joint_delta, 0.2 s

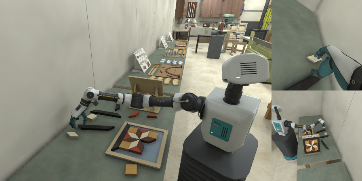R joints 41 71 54 75 -73 -31, 438 -739 78, 0 0 -100, 100 -9 0, 46, tips 15 17 124, 24 77 126, 6 77 126, -10 40 66, -21 39 59. Torso joints 224. Base. Camera 825 106 745, -67 -61 -43, -68 73 1

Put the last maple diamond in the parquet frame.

R490507508510502505500t500500500i500501500m500501500r500500500l500500499 B522475509
